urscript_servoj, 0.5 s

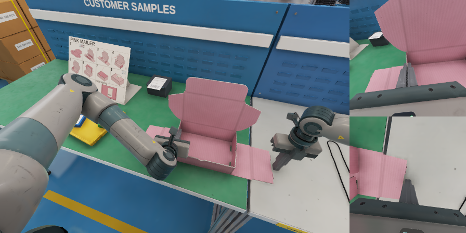R joints 79 53 -96 112 -102 79 -120, 537 -291 12, 0 0 -100, 2 -100 0, 0. L joints 78 27 -122 131 0 -100 118, 583 116 50, 88 1 -47, 1 -100 0, 2. Torso joints 683. Base. Head 14 45. Camera 130 18 611, 68 17 -71, 24 -97 0
servoj([1.3789, 0.9242, -1.6702, 1.9627, -1.7804, 1.3873, -2.0949]) # right
rq_move(255) # right
servoj([1.3667, 0.4797, -2.1309, 2.2936, 0.0087, -1.7443, 2.0651]) # left
rq_move(252) # left
set_torso([0.683])
set_base([0.000, 0.000, 0.0000])
set_head([0.2453, 0.7865])

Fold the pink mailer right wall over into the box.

servoj([1.3819, 0.9694, -1.6924, 2.1107, -1.9643, 1.3161, -1.9503]) # right
rq_move(254) # right
servoj([1.3700, 0.4889, -2.1243, 2.2786, 0.0559, -1.6892, 2.0571]) # left
rq_move(255) # left
set_torso([0.682])
set_base([0.000, 0.000, 0.0001])
